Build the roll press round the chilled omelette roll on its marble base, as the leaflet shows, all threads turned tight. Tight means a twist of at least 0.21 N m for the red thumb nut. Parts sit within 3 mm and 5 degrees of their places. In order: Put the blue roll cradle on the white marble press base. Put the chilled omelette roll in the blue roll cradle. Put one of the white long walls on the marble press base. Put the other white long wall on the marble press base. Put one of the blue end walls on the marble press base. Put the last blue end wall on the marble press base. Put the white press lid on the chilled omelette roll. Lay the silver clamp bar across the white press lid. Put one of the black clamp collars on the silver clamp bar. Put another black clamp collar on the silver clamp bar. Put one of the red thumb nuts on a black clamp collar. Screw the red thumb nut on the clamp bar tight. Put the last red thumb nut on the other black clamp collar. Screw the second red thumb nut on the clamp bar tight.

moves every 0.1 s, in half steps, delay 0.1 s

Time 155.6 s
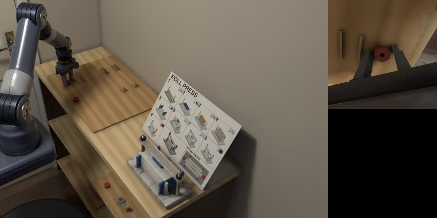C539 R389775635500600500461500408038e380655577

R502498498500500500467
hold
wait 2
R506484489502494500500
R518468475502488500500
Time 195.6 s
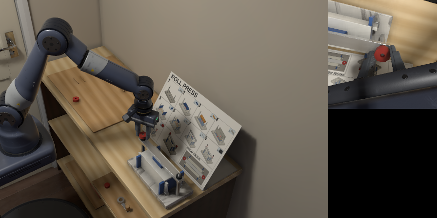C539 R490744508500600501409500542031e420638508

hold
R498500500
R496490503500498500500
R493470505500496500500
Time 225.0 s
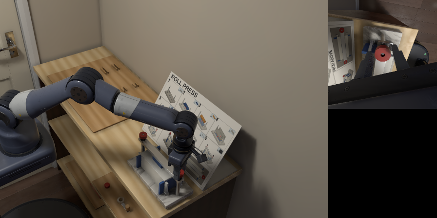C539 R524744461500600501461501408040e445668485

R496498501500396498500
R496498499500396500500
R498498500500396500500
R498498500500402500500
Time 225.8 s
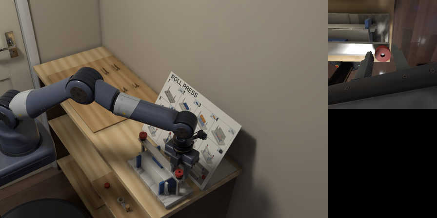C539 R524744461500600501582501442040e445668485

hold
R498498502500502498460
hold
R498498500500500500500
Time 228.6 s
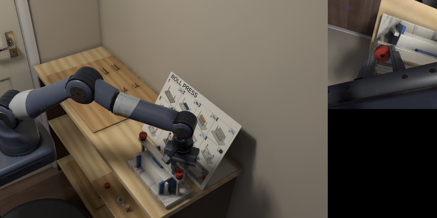C539 R524744460500600500411500545031e444668485

R499498504502606500500
R499498504502604500500
R501498504502596500500
R501496504502578500500
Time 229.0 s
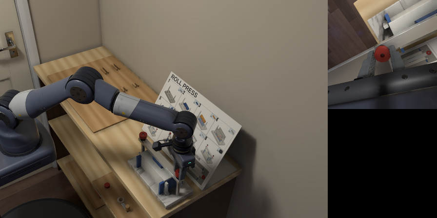C539 R524744460500600500469500595031e444668485

R501496504502548500500
R501496504502518500500
hold
hold
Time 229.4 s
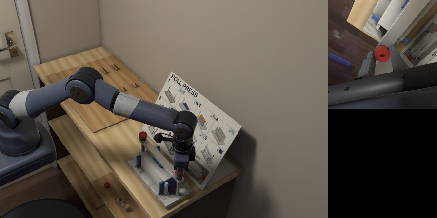C539 R524744461500600500506500600031e444668486

R498498500500500500500
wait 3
R500498502502484500510
R501498504502466500509
R501498504500436498500
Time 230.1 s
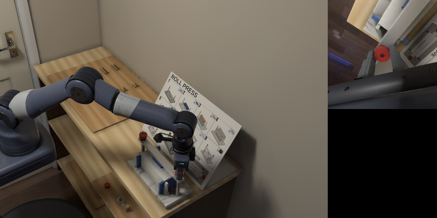C539 R524744461500600501502499600031e444668485

R501498504502410498500
R501498504502396500500
R501498504500394500500
R498498502500396500500
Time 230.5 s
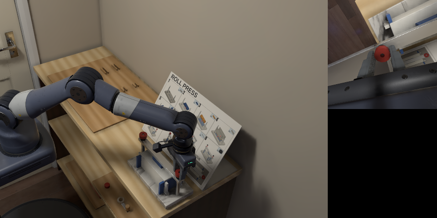C539 R524744461500600501445499584036e444668485

R498498500500398500500
R498498500502396498500
R498498500502396500500
R496498499500398500500
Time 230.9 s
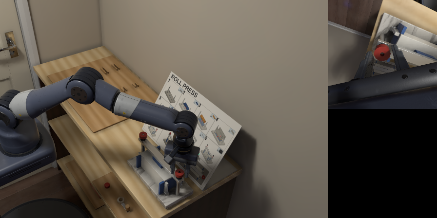C539 R524744461500600501402500519040e445668486

R498500500500396500500
R498498500500396498500
R498498500500398498500
R498496500500396500500
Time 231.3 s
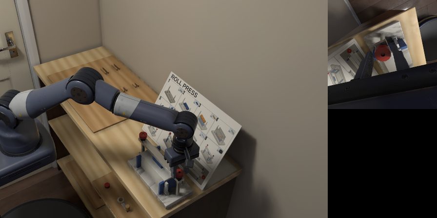C539 R524744461500600501417501445040e445668485

R498498500500396500500
R498500500500398500500
R496498501500398498500
R498498500500394498500
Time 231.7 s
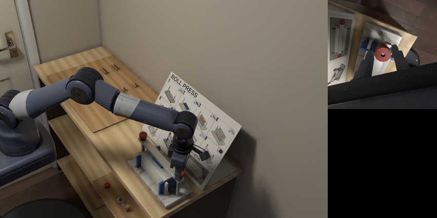C539 R524744461500600501479501402040e445668485

R498496500500396500500
R498500500498394500500
R498498502498400498500
R498498502500426500500
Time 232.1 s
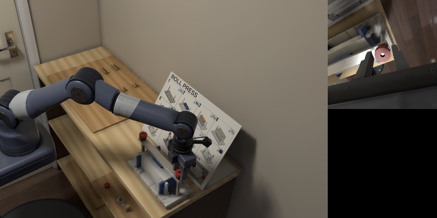C539 R524744461500600501555501416040e445668485

R498498500500454500500
R498500500500476500500
hold
R498498500
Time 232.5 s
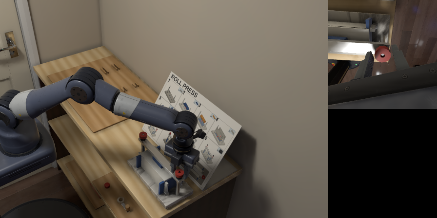C539 R524744461500600501583500445040e445668486

R498498500500500500460
hold
hold
hold
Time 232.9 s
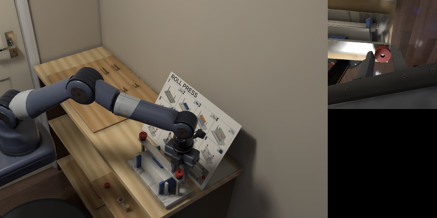C539 R524744461500600501584500446032e445668485

R496498501500506500500
R496498501500534500500
R496498501500564500500
R496498501500588500500
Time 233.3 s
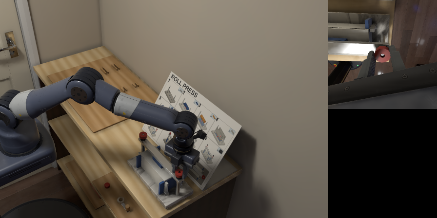C539 R524744461500600501578500437031e445668485

R496498501500600500500
R496498501500608500500
R496498503500608500500
R496498503500608500500
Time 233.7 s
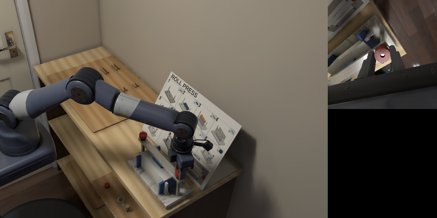C539 R524744461500600501518501402031e445668485

R496498503500606500500
R496498503500608500500
R497498505500610500500
R497498505500606500500
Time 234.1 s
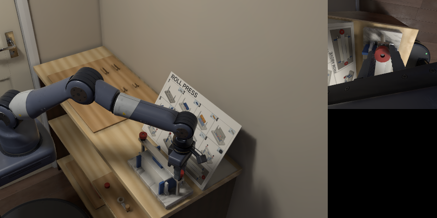C539 R524744460500600501441501419031e445668485

R497498505500608500500
R497498505500610500500
R497498505502608500500
R497498507502608500500
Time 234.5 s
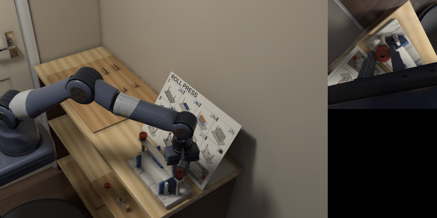C539 R524744460501600500401501485031e444668485

R499496506502606500500
R499496506502608500500
R499496506502608500500
R501496506502608500500
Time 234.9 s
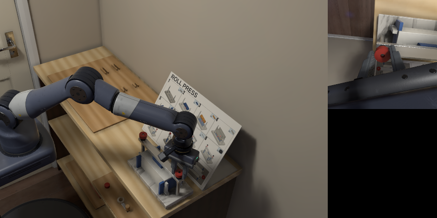C539 R524744460500600500421500561031e444668485

R501496506502604500500
R501496504502594500500
R501496504502578500500
R501496504502548500500
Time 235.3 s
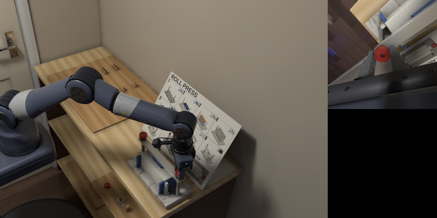C539 R523744460500600500484500599031e444668486

R501496504502518500500
hold
hold
R498498500500500500500
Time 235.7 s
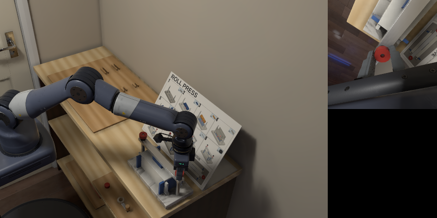C539 R523744461500600500506500600031e444668486

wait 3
R500498502502486500510
R503498504502466498509
R501498504502434498500
R498498502500406500500
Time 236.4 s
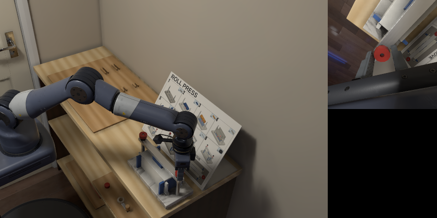C539 R524744461500600501494499600041e444668485

R498498500500396500500
R498498500500392500500
R498496498500394500500
R498498500500394498500
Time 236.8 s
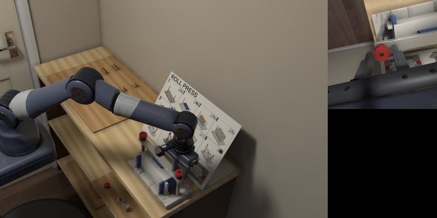C539 R524744461500600501427499569040e445668485

R498498500500394498500
R496498501500392500500
R498498500500392500500
R498498500500394500500
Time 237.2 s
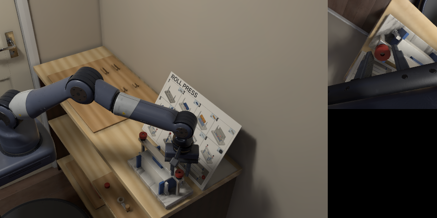C539 R524744461500600501400500495040e444668485

R498498500500394500500
R498498500500392498500
R498498500500392498500
R498498500500392500500
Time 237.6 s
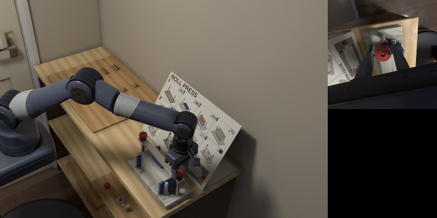C539 R524744461500600501434501425040e445668485

R498500502500394500500
R498498502500394500500
R496496501500392498500
R498498500500392498500
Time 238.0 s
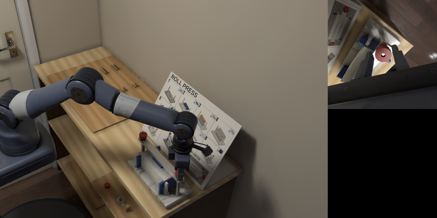C539 R524744461500600501508501400040e445668485

R498498500500396500500
R498500500498396500500
R498498500500392498500
R498498500500396498500
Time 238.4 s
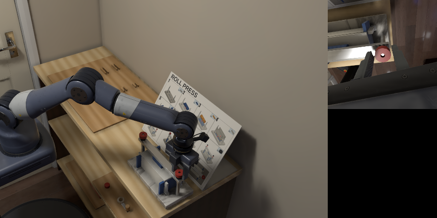C539 R524744461500600501577501436040e445668485

R498498500500420500500
R498498500500450500500
R498498500500476500500
hold
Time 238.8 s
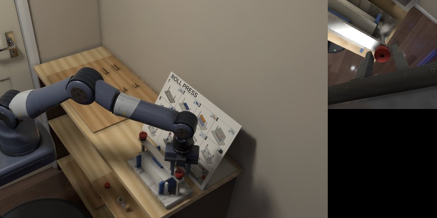C539 R524744461500600501600500491040e445668485

hold
R498498500500500498460
hold
hold
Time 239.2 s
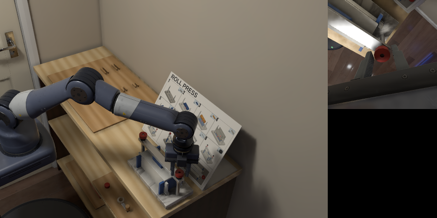C539 R524744461500600501600500494036e445668485

hold
hold
hold
R498500500500530500500
R498500500500562500500
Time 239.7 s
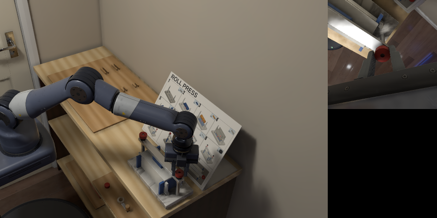C539 R524744461500600501600500494031e444668485

R498500500500582500500
R498500500500596502500
R498500500500598502500
R498500500500598502500
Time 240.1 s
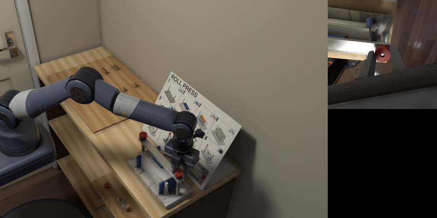C539 R524744461501600501580500440031e444668485

R498500500500600502500
R496500503500598502500
R496500503500600500500
R496498503502602500500
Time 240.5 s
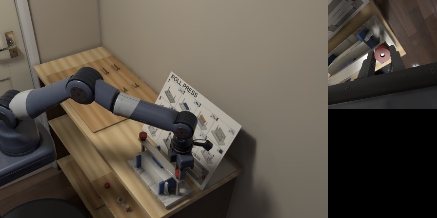C539 R524744461500600500519500402031e445668485

R496498503502602500500
R496498503502598500500
R496498503502586500500
R497498505502578500500
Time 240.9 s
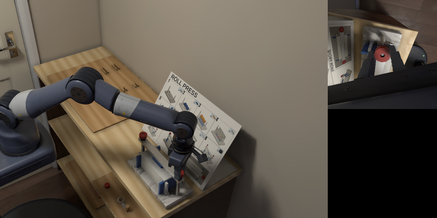C539 R524744460500600500447500415031e444668485

R497498505502568500500
R497498505502562500500
R499498504502562500500
R499498504502562500500
